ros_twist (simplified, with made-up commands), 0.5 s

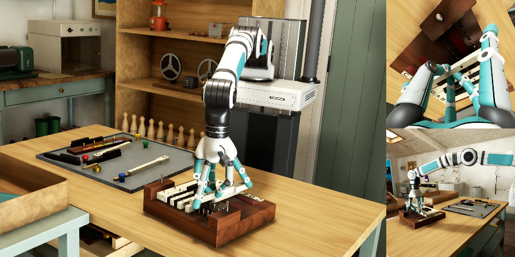R 782 178 887, -2 1 -100, -31 -95 0, 8, tips 0 -13 145, 95 -31 143, 7 9 145, -6 9 146, -99 -32 140. Base. Camera 1815 628 1358, -86 -43 -26, -46 89 5

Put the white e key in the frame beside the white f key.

twist: {linear: {x: 0.000, y: -0.002, z: -0.017}, angular: {x: 0.00, y: 0.00, z: 0.00}}
gripper: {position: 0.011}
thumb: {thumb_x: 0.000, thumb_y: 0.000, thumb_z: 0.000}
index: {index_x: 0.000, index_y: 0.000, index_z: 0.000}
middle: {middle_x: 0.002, middle_y: -0.002, middle_z: 0.000}
ring: {ring_x: -0.002, ring_y: 0.000, ring_z: 0.000}
little: {little_x: 0.000, little_y: 0.000, little_z: 0.000}
cmd_vel: {linear: {x: 0.000, y: 0.000}, angular: {z: 0.000}}
